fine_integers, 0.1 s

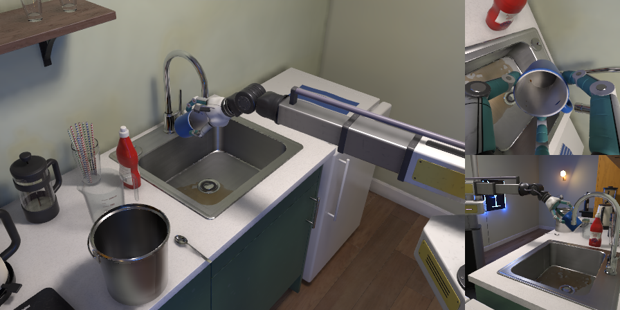R 654 718 215, 52 61 -60, 85 -32 41, 72, tips 0 -45 146, 38 20 146, -39 21 146. Camera -567 734 973, 80 -9 -59, -9 -100 3
65394,71776,21469,-20465,-17399,-13243,7214,0,-4494,14611,3772,1967,14643,-3943,2110,14623

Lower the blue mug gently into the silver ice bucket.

65316,71709,24049,-20536,-17464,-13098,5717,0,-1979,13991,1340,-78,13643,-1345,364,13726
